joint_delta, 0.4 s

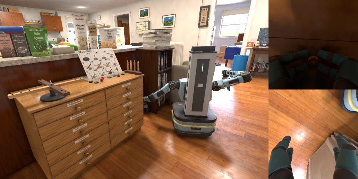R joints 34 119 -29 122 115 -85 -75, 322 -426 391, 0 0 -100, 0 100 0, 112, tips 19 -66 131, 19 66 131, -19 66 131, -19 -66 131. L joints -8 54 0 66 64 -65 -143, 344 568 4, 8 -4 -100, 50 86 1, 18, tips 19 17 108, 19 -17 108, -19 -17 108, -19 17 108. Torso joints 26. Base. Camera -1543 416 1036, 93 15 -34, 15 -99 -3

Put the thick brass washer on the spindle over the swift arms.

L500498500493501505494501t500500501i500499501m500499501r500501501
